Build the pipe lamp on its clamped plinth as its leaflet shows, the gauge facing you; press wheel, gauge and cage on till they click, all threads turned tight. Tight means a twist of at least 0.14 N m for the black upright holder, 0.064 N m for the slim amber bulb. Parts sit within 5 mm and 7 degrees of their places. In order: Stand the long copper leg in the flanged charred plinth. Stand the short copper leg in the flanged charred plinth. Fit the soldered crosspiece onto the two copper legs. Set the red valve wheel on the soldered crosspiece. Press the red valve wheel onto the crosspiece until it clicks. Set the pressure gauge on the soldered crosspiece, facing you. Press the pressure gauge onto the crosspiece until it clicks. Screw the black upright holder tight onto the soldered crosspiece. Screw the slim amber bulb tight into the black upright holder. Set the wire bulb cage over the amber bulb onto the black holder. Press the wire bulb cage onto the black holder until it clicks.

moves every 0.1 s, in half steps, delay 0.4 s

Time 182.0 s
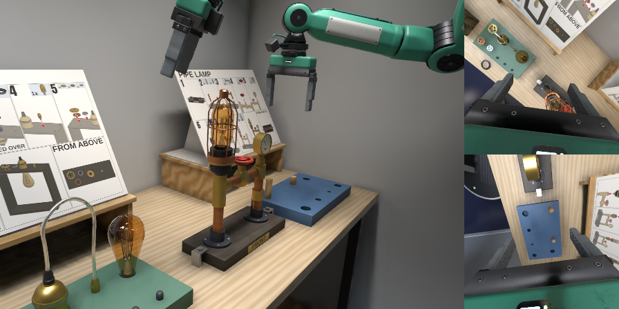C515 R540532484501600499417501556100e631487473 L471510408467594503507499600100e419430348

L483500486
L494500494
L501498498
hold
hold
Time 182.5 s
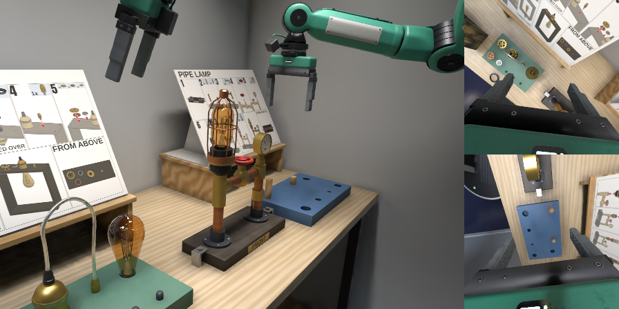C515 R540532484501600499417501556100e631487473 L457511399467594503507499600100e418428331

hold
hold
hold
hold
hold
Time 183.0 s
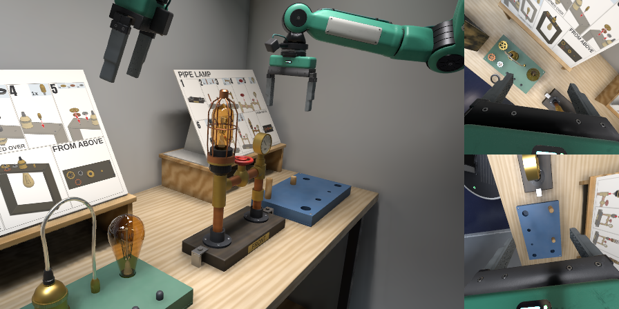C515 R540532484501600499417501556100e631487473 L456511398467594503507500600100e418428329

hold
hold
hold
hold
hold
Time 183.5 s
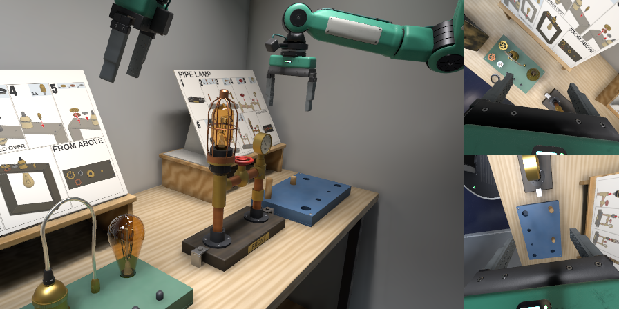C515 R540532484501600499417501556100e631487473 L456511398467594503507500600100e418428329

done
